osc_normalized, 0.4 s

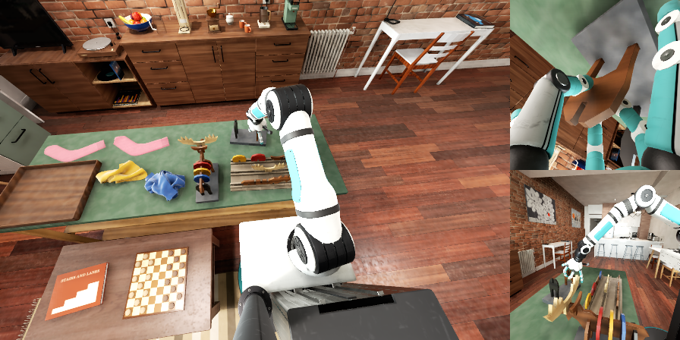R 810 75 111, 47 -12 -87, 19 98 -3, 18, tips 0 -17 146, 96 -31 142, 10 14 146, -10 13 146, -100 -33 140. Camera 42 180 896, 51 -6 -86, -11 -99 0

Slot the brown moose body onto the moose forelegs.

[-0.039, 0.007, 0.208, 0.000, 0.000, 0.000, 0.59, 0.000, -0.013, -0.002, 0.062, -0.018, -0.049, 0.003, 0.004, 0.004, -0.006, 0.010, 0.000, -0.018, -0.005, -0.012]
